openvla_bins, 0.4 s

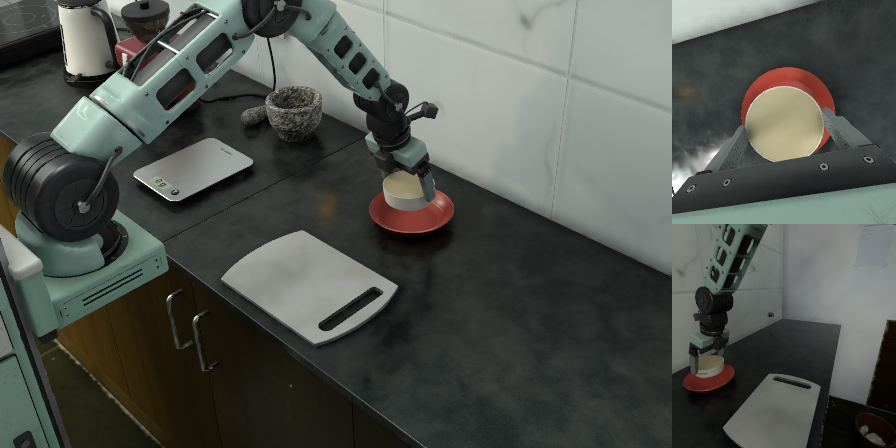R 139 -77 1644, 27 64 72, 68 39 -61, 98. Camera 1790, -5 -81 -58

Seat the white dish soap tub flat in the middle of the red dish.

128 129 130 128 128 128 223
